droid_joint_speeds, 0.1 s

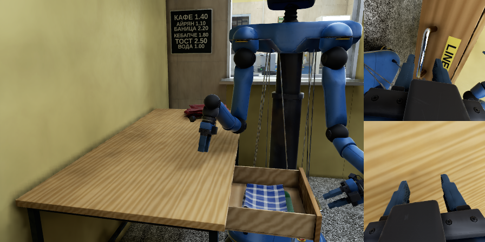R joints 13 5 124 0 -109 -105, 481 -306 894, 33 -8 -94, 94 6 32, 60. L joints 33 7 71 55 -103 -23, 436 236 718, 16 -85 -50, 9 -49 87, 36. Torso joints 627. Base. Camera 1701 140 1359, -88 -40 -25, -41 91 -2

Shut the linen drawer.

[-0.01, 0.00, 0.00, 0.00, 0.00, 0.00, 0.36, -0.18, -0.04, -0.12, 0.04, 0.23, -0.03, 0.62, 0.000, 0.000, 0.000, 0.00]
